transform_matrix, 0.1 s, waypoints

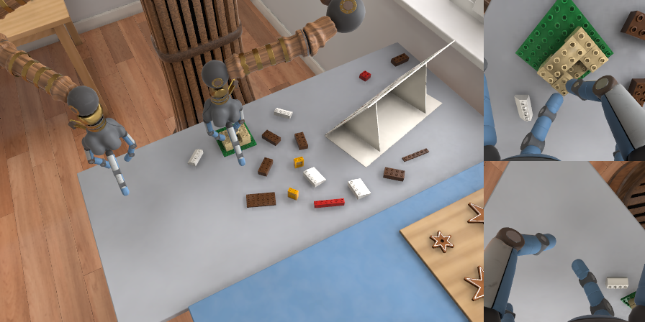R 388 -480 123, 0 0 -100, 5 100 0, 41, tips 0 -30 179, 146 0 157, 0 30 179, -146 0 157. L 428 -107 76, -1 0 -100, 5 100 0, 13, tips 0 17 179, 142 0 161, 0 -16 179, -145 0 158. Base. Camera 1342 -357 1197, -56 18 -81, 42 90 -9
right matrix: -0.999 0.047 0.000 0.388 0.047 0.999 0.002 -0.480 0.001 0.002 -1.000 0.123; gripper: 0.041; thumb: 0.000 -0.030 0.179; index: 0.146 0.000 0.157; middle: 0.000 0.030 0.179; ring: -0.146 0.000 0.157
left matrix: -0.999 0.051 -0.005 0.428 0.051 0.999 0.000 -0.107 0.005 0.000 -1.000 0.076; gripper: 0.013; thumb: 0.000 0.017 0.179; index: 0.142 0.000 0.161; middle: 0.000 -0.016 0.179; ring: -0.145 0.000 0.158
base: 0.000 0.000 0.000

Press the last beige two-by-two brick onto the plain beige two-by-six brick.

right matrix: -0.999 0.051 0.002 0.389 0.051 0.999 0.000 -0.479 -0.002 0.000 -1.000 0.123; index: 0.147 0.000 0.156; middle: 0.000 0.031 0.179; ring: -0.147 0.000 0.157
left matrix: -0.999 0.051 -0.003 0.428 0.051 0.999 -0.002 -0.107 0.003 -0.002 -1.000 0.076; gripper: 0.004; thumb: 0.000 0.012 0.179; index: 0.147 0.000 0.157; middle: 0.000 -0.010 0.178
